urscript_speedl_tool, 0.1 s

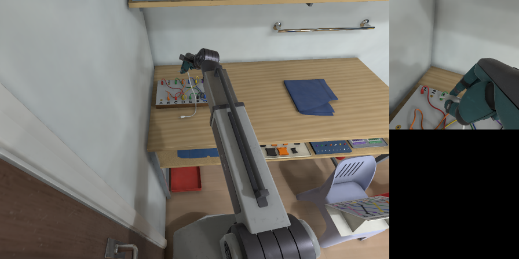R -59 547 770, -48 87 13, -1 -16 99, 0, tips 16 42 121, 15 64 122, 7 33 71, -7 29 65, -17 31 57. Base. Head -5 53. Camera 1606, 0 80 60, 100 0 0

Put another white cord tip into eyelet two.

speedl(in_tool([0.045, 0.060, -0.009, 0.21, -0.38, -0.39]), a=5)
rq_move(255)
set_thumb([-0.005, -0.025, 0.010])
set_index([-0.010, 0.025, 0.005])
set_middle([0.000, 0.000, 0.000])
set_ring([0.000, 0.000, 0.000])
set_little([0.000, 0.000, 0.000])
set_base([0.000, 0.000, 0.00])
set_head([0.00, 0.00])
